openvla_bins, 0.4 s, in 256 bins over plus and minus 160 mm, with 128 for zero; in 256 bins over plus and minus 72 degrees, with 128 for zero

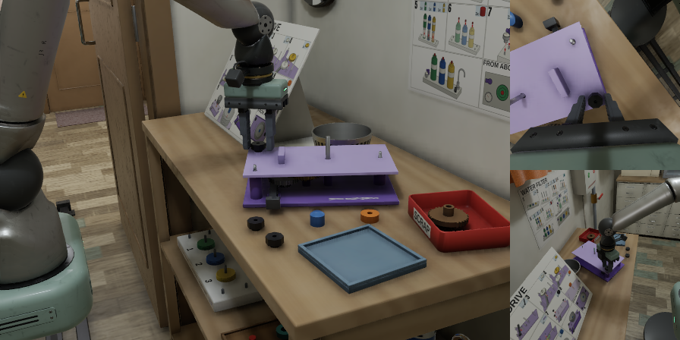R 7 -52 1078, 5 93 36, -95 -7 31, 36. Base. Camera 1214, -5 -93 -35

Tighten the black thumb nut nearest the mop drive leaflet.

128 128 128 124 47 97 83 128 128 128
